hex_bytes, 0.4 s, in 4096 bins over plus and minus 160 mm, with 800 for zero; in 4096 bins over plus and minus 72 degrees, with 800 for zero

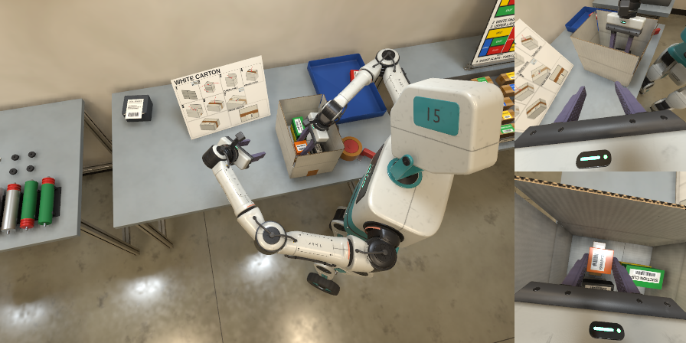R 214 1159 664, -30 95 -6, -21 0 98, 55. L 0 1009 568, 48 71 52, 73 0 -68, 70. Base. Camera 1264, 1 91 42, 100 -1 0

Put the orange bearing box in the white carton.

7577FCA0A800800800A4F800800800800800800733800800800
